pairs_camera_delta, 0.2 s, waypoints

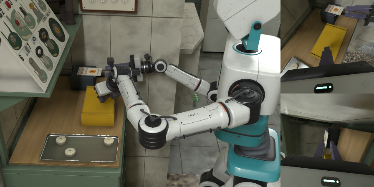R -157 -109 1738, -99 10 9, 13 83 54, 26. L -158 24 1485, -36 36 86, 84 -27 46, 0. Base. Camera 964, 3 -83 -55

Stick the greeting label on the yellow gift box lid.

R: position x=-34 y=-1 z=+0 rotation rx=+0.0 ry=+0.1 rz=+0.0 | L: position x=-1 y=+1 z=+0 grip=+1 | base forward=-1 left=+0 turn_left=+0.0
